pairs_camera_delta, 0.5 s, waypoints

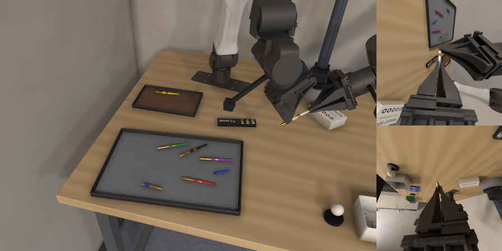R 229 -15 753, 58 63 51, -18 -52 84, 5. L 291 -38 747, -87 36 34, -47 -82 -33, 3. Camera 1398, 0 -77 -64

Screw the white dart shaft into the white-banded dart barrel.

R: position x=+0 y=+0 z=+0 rotation rx=+0.1 ry=-0.3 rz=+0.4 grip=-5 | L: position x=+2 y=+4 z=+2 rotation rx=+24.8 ry=-11.8 rz=-6.1 grip=+15
